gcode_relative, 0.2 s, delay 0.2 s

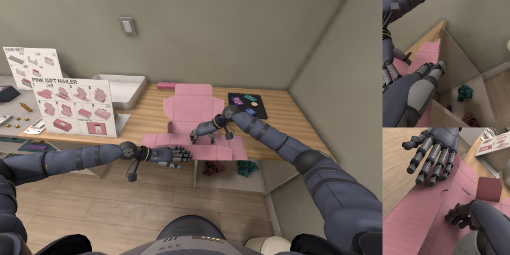R 517 -63 816, 2 1 -100, 2 100 1, 85, tips 15 -3 125, 21 96 125, 4 97 125, -12 97 121, -28 97 106. L 398 96 785, 6 -26 -96, -16 95 -26, 29, tips 56 -104 74, 27 -143 96, 4 -153 102, -17 -145 97, -37 -125 82. Base. Head 0 49. Camera 123 1 1375, 66 0 -75, 0 -100 0

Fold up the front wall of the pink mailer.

T1 G91 G1 X0.0 Y0.0 Z0.0 A0.0 B0.0 C0.0 S69.8
T2 G91 G1 X-19.5 Y5.7 Z13.9 A3.2 B0.5 C0.1 S29.2
T2 M100 (little) -0.9 0.6 0.7
